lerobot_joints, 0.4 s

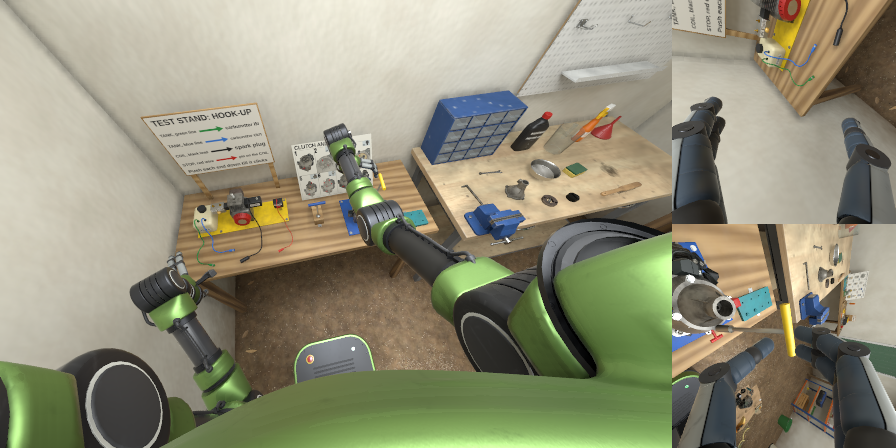R joints -7 46 52 -14 -100 102, 701 -285 1166, -11 -80 -59, -9 -59 81, 22, tips 0 -20 146, 12 19 147, -12 19 147. L joints 26 -15 135 0 -109 0, 426 385 1147, 69 33 -65, -58 -28 -76, 126, tips 0 75 145, 12 -74 147, -12 -74 147. Torso joints 842. Base. Head -12 58. Camera 103 -14 1833, 51 -11 -85, -21 -98 0
{"right_j1.pos": -6.6, "right_j2.pos": 45.6, "right_j3.pos": 51.9, "right_j4.pos": -13.6, "right_j5.pos": -100.3, "right_j6.pos": 102.4, "right_grip.pos": 18, "right_thumb_x.pos": 0.0, "right_thumb_y.pos": -19.9, "right_thumb_z.pos": 145.6, "right_index_x.pos": 11.5, "right_index_y.pos": 19.4, "right_index_z.pos": 146.6, "right_middle_x.pos": -11.5, "right_middle_y.pos": 19.2, "right_middle_z.pos": 146.6, "left_j1.pos": 25.7, "left_j2.pos": -15.3, "left_j3.pos": 134.5, "left_j4.pos": 0.1, "left_j5.pos": -109.3, "left_j6.pos": -0.1, "left_grip.pos": 100, "left_thumb_x.pos": 0.0, "left_thumb_y.pos": 75.2, "left_thumb_z.pos": 145.4, "left_index_x.pos": 11.5, "left_index_y.pos": -74.1, "left_index_z.pos": 146.5, "left_middle_x.pos": -11.5, "left_middle_y.pos": -74.1, "left_middle_z.pos": 146.5, "t1.pos": 842.3, "forward.pos": 0.0, "left.pos": 0.0, "turn_left.pos": 0.0, "pan.pos": -11.9, "tilt.pos": 58.1}

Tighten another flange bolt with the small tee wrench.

{"right_j1.pos": -6.2, "right_j2.pos": 26.3, "right_j3.pos": 89.0, "right_j4.pos": -12.7, "right_j5.pos": -107.7, "right_j6.pos": 56.3, "right_grip.pos": 18, "right_thumb_x.pos": 0.0, "right_thumb_y.pos": -19.5, "right_thumb_z.pos": 145.5, "right_index_x.pos": 11.5, "right_index_y.pos": 19.0, "right_index_z.pos": 146.8, "right_middle_x.pos": -11.5, "right_middle_y.pos": 19.2, "right_middle_z.pos": 146.5, "left_j1.pos": 25.7, "left_j2.pos": -15.4, "left_j3.pos": 134.6, "left_j4.pos": 0.1, "left_j5.pos": -109.3, "left_j6.pos": 0.0, "left_grip.pos": 100, "left_thumb_x.pos": 0.0, "left_thumb_y.pos": 75.2, "left_thumb_z.pos": 145.4, "left_index_x.pos": 11.5, "left_index_y.pos": -74.1, "left_index_z.pos": 146.5, "left_middle_x.pos": -11.5, "left_middle_y.pos": -74.1, "left_middle_z.pos": 146.5, "t1.pos": 842.3, "forward.pos": -0.1, "left.pos": 0.0, "turn_left.pos": 0.0, "pan.pos": -11.9, "tilt.pos": 58.1}
